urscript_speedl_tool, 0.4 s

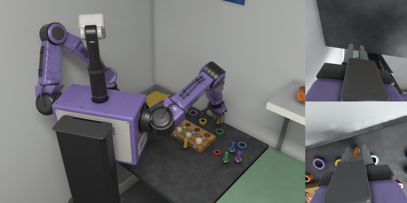R 357 1109 1415, 26 94 22, 65 0 -76, 36. L -226 991 1351, 0 100 0, 71 0 -70, 20. Base. Camera 1159, -1 57 82, 100 2 0

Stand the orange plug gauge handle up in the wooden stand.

speedl(in_tool([0.000, 0.000, 0.001, 0.00, 0.00, 0.00]), a=5) # right
rq_move(200) # right
speedl(in_tool([0.000, 0.000, 0.000, 0.00, 0.00, 0.00]), a=5) # left
rq_move(200) # left
set_base([0.000, 0.000, 0.000])
